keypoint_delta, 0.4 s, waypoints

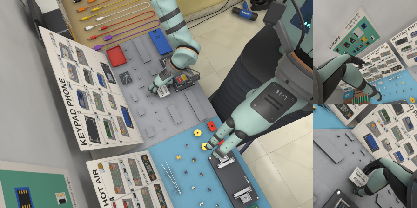R 12 782 346, 0 100 0, -90 0 -44, 49, tips 13 8 105, 18 70 105, 3 70 105. L 119 336 83, 0 100 0, 71 0 70, 81, tips 13 10 103, 18 -89 104, 3 -90 105. Base. Camera 799, -1 94 34, 100 1 0

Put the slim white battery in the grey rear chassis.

R500501500491500495508501505t500505500i500495500m500495500 L500499500500501500500501500
